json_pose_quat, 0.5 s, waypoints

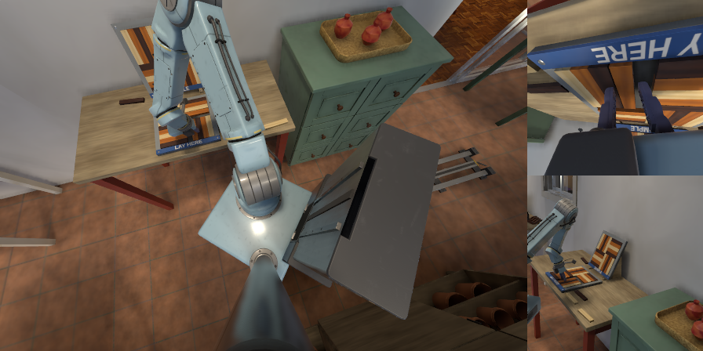R 452 -132 39, 5 -32 -95, 70 68 -19, 30. Camera -33 135 686, 17 -32 -93, -88 -48 0
{"arm": {"position": [0.452, -0.132, 0.039], "rotation": [0.087, 0.372, 0.913, -0.141], "gripper": 0.030}}

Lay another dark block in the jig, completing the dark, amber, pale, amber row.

{"arm": {"position": [0.452, -0.133, 0.056], "rotation": [0.084, 0.373, 0.913, -0.141]}}
